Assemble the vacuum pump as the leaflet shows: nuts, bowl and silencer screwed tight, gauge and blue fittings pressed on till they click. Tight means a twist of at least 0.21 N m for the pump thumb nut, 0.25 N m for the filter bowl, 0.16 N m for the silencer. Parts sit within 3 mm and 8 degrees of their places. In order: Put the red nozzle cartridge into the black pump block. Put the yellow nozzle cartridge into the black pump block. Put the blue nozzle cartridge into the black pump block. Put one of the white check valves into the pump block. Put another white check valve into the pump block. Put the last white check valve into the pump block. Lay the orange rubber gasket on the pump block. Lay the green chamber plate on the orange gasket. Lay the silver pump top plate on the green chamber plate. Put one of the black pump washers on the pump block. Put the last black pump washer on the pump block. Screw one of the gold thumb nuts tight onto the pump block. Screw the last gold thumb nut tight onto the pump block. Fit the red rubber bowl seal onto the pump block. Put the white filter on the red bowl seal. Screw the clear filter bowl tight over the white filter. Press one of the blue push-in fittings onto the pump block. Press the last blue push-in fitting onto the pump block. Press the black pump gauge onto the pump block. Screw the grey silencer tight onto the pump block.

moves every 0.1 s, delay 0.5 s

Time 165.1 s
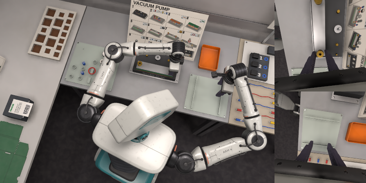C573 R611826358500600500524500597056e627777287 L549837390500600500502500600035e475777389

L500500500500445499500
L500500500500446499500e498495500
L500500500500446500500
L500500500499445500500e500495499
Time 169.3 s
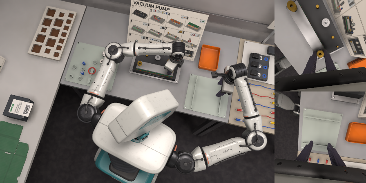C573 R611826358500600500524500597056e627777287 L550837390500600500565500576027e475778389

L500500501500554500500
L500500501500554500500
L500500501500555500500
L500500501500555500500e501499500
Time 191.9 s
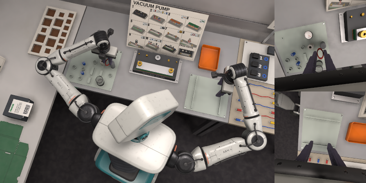C573 R611827358500600500524500597056e627777287 L463832402499600500596501472026e393785375

L549496508e545491513
L549495509
L550494510
L550495510
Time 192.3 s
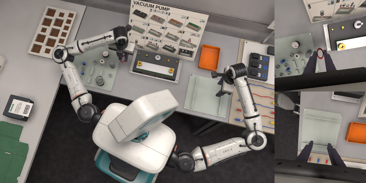C573 R611826358500600500524500597056e627777287 L485830406499600499596501472026e412783388

L550498509
L548503509
L536516507
L522527505e516508498
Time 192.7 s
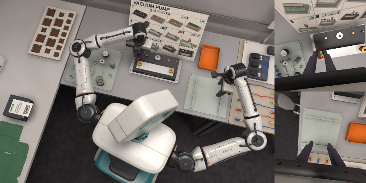C573 R611826358500600500524500597056e627777287 L507828409499600499596501472026e434779394

L510529504
L503523501
L500515500
L499507501
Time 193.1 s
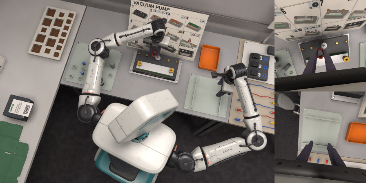C573 R611827358500600500524500597056e627777287 L528828413499600499596501472026e456778394

L499504501
L500503500
L500503500
L500504500
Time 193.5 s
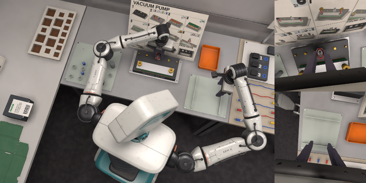C573 R611826358500600500524500597056e627778287 L532840414500600500596500472026e461782394

L500504500
L500503500
L500502500
hold
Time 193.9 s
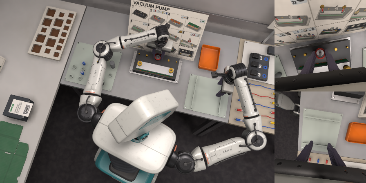C573 R611826358500600500524500597056e627778287 L532842414500600500596500472037e460784394

hold
hold
hold
hold
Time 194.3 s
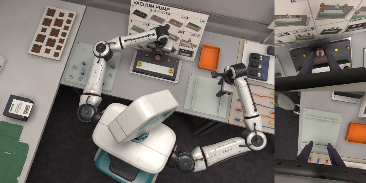C573 R611826358500600500524500597056e627778287 L532843414500600500596500472043e460784394

L500503500
L500505500
L500508500
L500509500
L500506500
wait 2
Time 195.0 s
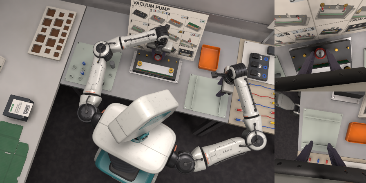C573 R611826358500600500524500597056e627778287 L532844414500600500596500472045e460785394

L500501500500500500510
hold
hold
hold
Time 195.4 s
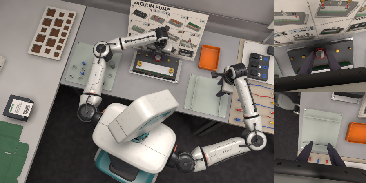C573 R611826358500600500524500597056e627778287 L532847414500600500596500472045e460786395

hold
hold
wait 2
L500487500
L499473500500500500488
